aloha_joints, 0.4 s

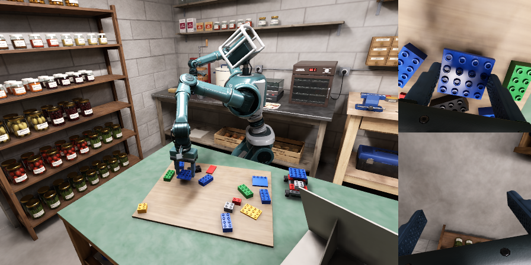R joints -21 131 27 110 -54 78 -146, 396 -309 218, 0 0 -100, 0 100 0, 110. L joints 112 8 112 99 70 64 -19, 318 558 56, 0 -1 -100, 98 -20 0, 63. Torso joints 361. Base. Camera 136 1304 597, 13 -90 -41, -99 -13 -5
[1.953, 0.137, 1.956, 1.727, 1.225, 1.118, -0.333, 0.57, -0.361, 2.278, 0.475, 1.924, -0.945, 1.369, -2.556, 1.00, 0.361, 0.000, 0.000, 0.000]

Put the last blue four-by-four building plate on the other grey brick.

[2.048, 0.233, 1.854, 1.913, 1.212, 1.084, -0.611, 0.48, -0.361, 2.278, 0.474, 1.924, -0.945, 1.369, -2.556, 1.00, 0.361, 0.000, 0.000, 0.000]
